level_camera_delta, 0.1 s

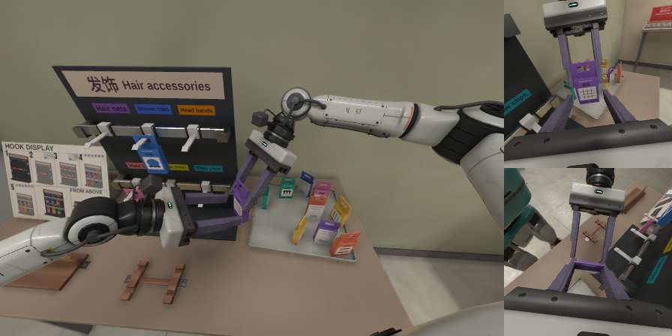R -28 331 300, -49 82 -30, -52 0 85, 57. L -59 357 281, 75 47 46, 52 0 -85, 74. Base. Head -18 38. Camera 576, 0 62 79, 100 0 0

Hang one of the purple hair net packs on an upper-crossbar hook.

R500500500500500500496 L518510511500500500500 B500500500
